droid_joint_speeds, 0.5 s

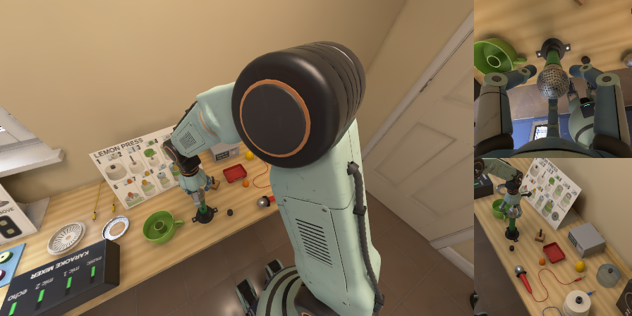R joints -20 16 110 -5 46 157, 403 153 188, 0 0 -100, -69 -72 0, 60, tips 0 -38 146, 33 19 146, -33 19 146. Torso joints 246. Base. Camera 45 172 734, 61 -33 -72, -47 -88 0

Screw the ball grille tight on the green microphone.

[0.00, 0.00, 0.00, 0.00, 0.00, -2.20, 0.58, 0.000, 0.000, 0.000, 0.000, 0.000, 0.000, 0.000, 0.000, 0.000, 0.000, 0.000, 0.000, 0.000]
